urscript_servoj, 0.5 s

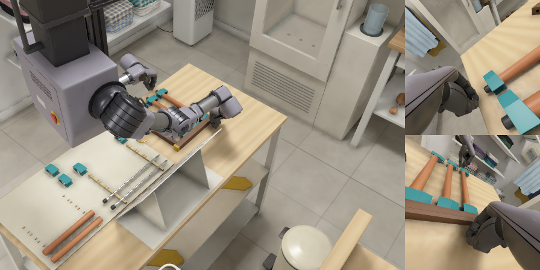R joints 40 -13 41 25 -66 -71, 603 -39 818, 0 0 -100, 34 94 0, 0, tips 14 39 123, 21 50 125, 5 50 125, -12 41 60, -27 39 55. L joints 7 7 85 0 -56 12, 528 338 819, 0 0 -100, -98 -18 0, 0, tips 14 -41 124, 21 -51 125, 5 -49 125, -12 -41 60, -27 -38 55. Torso joints 533. Base. Camera -418 -1001 2231, 48 49 -73, 75 -66 5
servoj([0.7057, -0.2223, 0.7129, 0.4420, -1.1527, -1.2330]) # right
rq_move(255) # right
set_thumb([0.014, 0.039, 0.123]) # right
set_index([0.021, 0.050, 0.125]) # right
set_middle([0.005, 0.050, 0.125]) # right
set_ring([-0.012, 0.041, 0.060]) # right
set_little([-0.027, 0.039, 0.055]) # right
servoj([0.1266, 0.1208, 1.4921, -0.0056, -0.9815, 0.2021]) # left
rq_move(255) # left
set_thumb([0.014, -0.041, 0.124]) # left
set_index([0.021, -0.051, 0.125]) # left
set_middle([0.005, -0.049, 0.125]) # left
set_ring([-0.012, -0.041, 0.060]) # left
set_little([-0.027, -0.038, 0.055]) # left
set_torso([0.533])
set_base([0.000, 0.000, 0.0000])

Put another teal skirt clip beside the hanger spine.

servoj([0.6533, -0.2376, 0.9398, 0.3969, -1.3128, -1.1557]) # right
set_thumb([0.015, 0.043, 0.123]) # right
set_index([0.021, 0.049, 0.124]) # right
set_middle([0.005, 0.049, 0.125]) # right
servoj([0.1239, 0.1270, 1.5640, 0.0003, -1.0503, 0.2019]) # left
rq_move(196) # left
set_thumb([0.014, -0.021, 0.125]) # left
set_index([0.023, -0.072, 0.127]) # left
set_middle([0.005, -0.072, 0.127]) # left
set_ring([-0.012, -0.040, 0.064]) # left
set_little([-0.027, -0.037, 0.058]) # left
